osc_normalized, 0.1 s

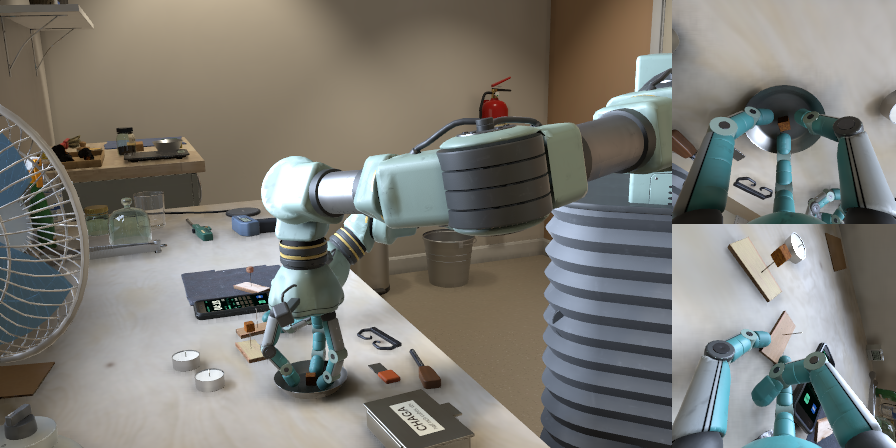R 604 320 22, 55 61 -58, 84 -36 41, 29, tips 0 -26 146, -18 -10 95, -18 11 149. L 442 470 19, 0 0 -100, 72 69 0, 28, tips 0 22 146, 19 -11 146, -19 -11 147. Camera 17 1154 407, 47 -85 -23, -88 -47 -4

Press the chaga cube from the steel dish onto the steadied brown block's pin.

[0.000, 0.000, 0.000, 0.000, 0.000, 0.000, 0.61, 0.000, -0.011, 0.004, 0.000, 0.000, 0.000, 0.000, 0.000, 0.000, 0.000, 0.000, 0.000, 0.000, 0.000, 0.000, 0.57, 0.000, 0.000, 0.000, 0.000, 0.000, 0.000, 0.000, 0.000, 0.000]
